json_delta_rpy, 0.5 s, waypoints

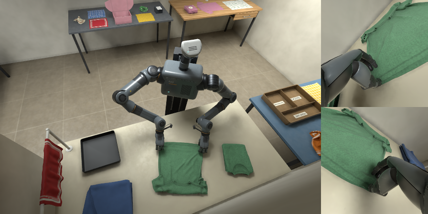R 442 -63 17, -1 0 -100, 98 17 -1, 29, tips 18 25 123, 26 71 124, 6 70 124, -14 67 121. L 393 251 18, 0 -1 -100, -99 -17 0, 36, tips 17 -20 124, 26 -73 125, 6 -73 125, -15 -73 121. Base. Camera 951 -14 1252, -58 -8 -81, -20 98 4

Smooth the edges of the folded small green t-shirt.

{"right": {"position": {"x": -0.9, "y": -0.6, "z": -3.8}, "rotation": {"roll": -0.2, "pitch": 0.3, "yaw": 0.0}, "grip": 0.31, "thumb": {"thumb_x": -0.4, "thumb_y": -2.1, "thumb_z": 0.9}, "index": {"index_x": 0.2, "index_y": 0.5, "index_z": -0.2}, "middle": {"middle_x": 0.0, "middle_y": -0.4, "middle_z": -0.7}, "ring": {"ring_x": 0.2, "ring_y": 2.3, "ring_z": 0.6}}, "left": {"position": {"x": -0.1, "y": 0.0, "z": -4.1}, "rotation": {"roll": 0.0, "pitch": 0.3, "yaw": 0.1}, "grip": 0.16, "thumb": {"thumb_x": 0.9, "thumb_y": -17.0, "thumb_z": -3.5}, "index": {"index_x": -1.1, "index_y": 9.9, "index_z": -2.1}, "middle": {"middle_x": 0.0, "middle_y": 5.3, "middle_z": -1.2}, "ring": {"ring_x": 1.0, "ring_y": 7.0, "ring_z": 0.0}}, "base": {"forward": -0.1, "left": 0.0, "turn_left": 0.0}}
